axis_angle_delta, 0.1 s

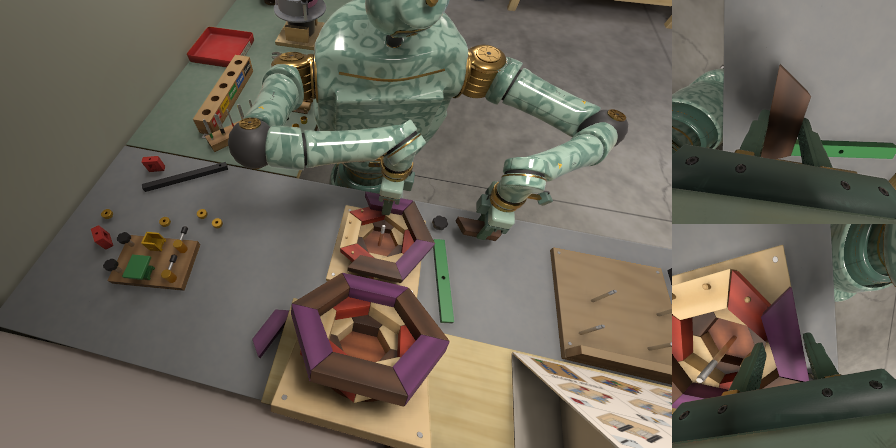R 398 -12 112, 0 1 -100, -96 27 0, 48. L 467 225 77, 1 -1 -100, 96 -28 1, 36. Base. Camera 852 -160 790, -50 2 -87, 4 100 -1

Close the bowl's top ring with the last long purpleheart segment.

right position: 0.4 -1.8 2.4; rotation: 0.00 -0.13 0.99 3.5; gripper: 5.0
left position: -1.6 -2.5 3.3; rotation: 0.00 0.01 1.00 5.5; gripper: 2.7
base: 0.0 0.0 0.0
